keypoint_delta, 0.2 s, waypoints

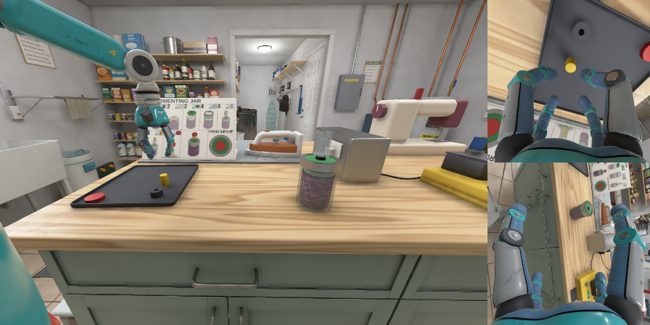R 387 -68 -32, -53 54 65, 68 -19 71, 126, tips 0 -73 123, 72 0 123, 0 72 123, -72 0 123. L -247 127 461, 2 100 4, -38 5 -92, 46, tips 0 29 123, 29 0 123, 0 -30 123, -29 0 123. Base. Head 40 19. Camera 244, 0 33 94, 100 0 0

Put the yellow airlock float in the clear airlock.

R500500500 L498521506493498485496504493t500500500i500500500m500499500r500500500 E499500
